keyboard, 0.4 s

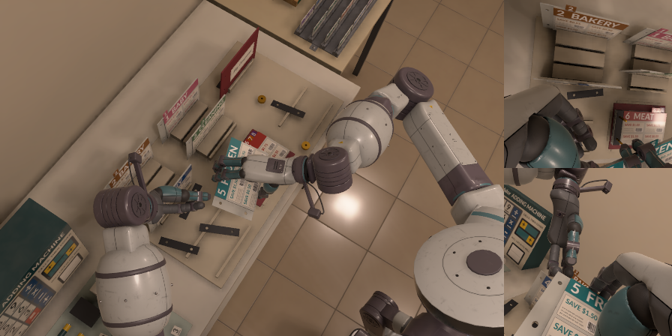R 74 1196 497, -41 91 8, -88 -41 22, 105, tips 21 -5 154, 30 121 155, 6 121 155. L -25 1168 446, 90 37 24, 41 -90 -16, 16, tips 21 -40 153, 30 -76 154, 6 -76 154. Base. Camera 1386, 8 91 41, 100 -9 0

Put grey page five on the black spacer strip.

R> d18 f41 w48 k3 e8 l9 x15 L> a22 r2 s15 i6 e4 j14
